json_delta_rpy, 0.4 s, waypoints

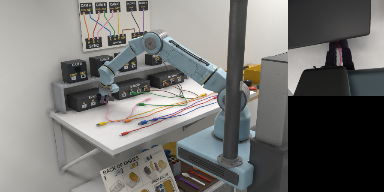R 726 218 895, 40 0 -92, 0 -100 0, 10. Base. Camera -605 1014 1401, 74 -60 -30, -64 -77 -4

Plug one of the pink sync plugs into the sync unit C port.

{"arm": {"position": {"x": 2.0, "y": -0.7, "z": -0.1}, "rotation": {"roll": 0.0, "pitch": -0.9, "yaw": 0.2}, "grip": 0.28}}
